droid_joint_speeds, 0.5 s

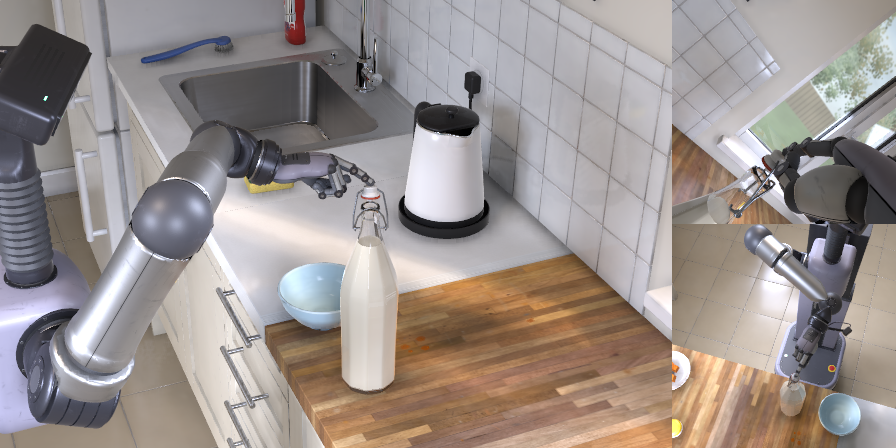R joints 155 18 62 110 80 79 -78, 489 3 334, 47 -14 -87, 84 -25 49, 0, tips 28 66 79, 24 93 102, 5 34 54, -8 32 49. Torso joints 788. Camera -30 -1300 1133, 32 80 -51, 93 -37 -1

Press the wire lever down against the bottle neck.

[-0.03, 0.02, 0.02, 0.02, -0.03, 0.03, 0.01, 1.00, 0.000, 0.000, 0.000, -0.001, -0.002, 0.000, 0.000, 0.000, 0.000, 0.000, 0.000, 0.000, 0.001]
